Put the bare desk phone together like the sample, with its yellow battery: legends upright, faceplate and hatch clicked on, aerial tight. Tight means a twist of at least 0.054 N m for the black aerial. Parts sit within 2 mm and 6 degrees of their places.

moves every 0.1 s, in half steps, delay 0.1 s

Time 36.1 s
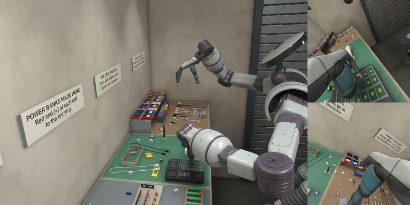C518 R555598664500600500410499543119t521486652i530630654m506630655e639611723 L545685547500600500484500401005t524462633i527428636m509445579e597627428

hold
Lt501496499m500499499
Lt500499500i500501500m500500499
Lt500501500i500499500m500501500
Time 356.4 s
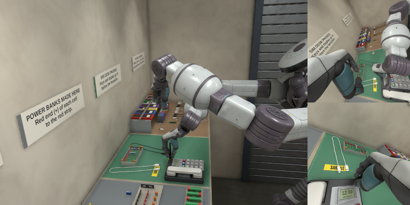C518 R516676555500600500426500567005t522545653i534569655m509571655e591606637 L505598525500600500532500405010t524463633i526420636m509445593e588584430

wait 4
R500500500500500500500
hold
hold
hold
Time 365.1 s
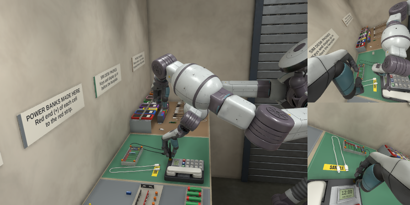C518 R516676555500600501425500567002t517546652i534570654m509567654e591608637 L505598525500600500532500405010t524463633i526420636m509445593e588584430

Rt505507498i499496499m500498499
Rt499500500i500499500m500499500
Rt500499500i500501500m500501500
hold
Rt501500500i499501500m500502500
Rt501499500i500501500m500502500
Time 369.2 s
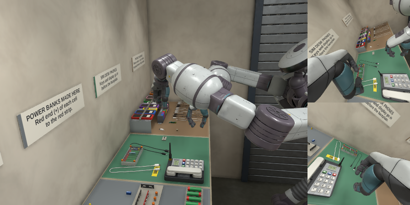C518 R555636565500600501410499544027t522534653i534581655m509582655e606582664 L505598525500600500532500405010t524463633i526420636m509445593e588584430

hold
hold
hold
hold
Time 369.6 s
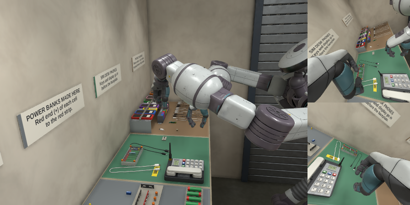C518 R555636565500600501410499544027t522534653i534581655m509582655e606582664 L505598525500600500532500405010t524463633i526420636m509445593e588584430

done
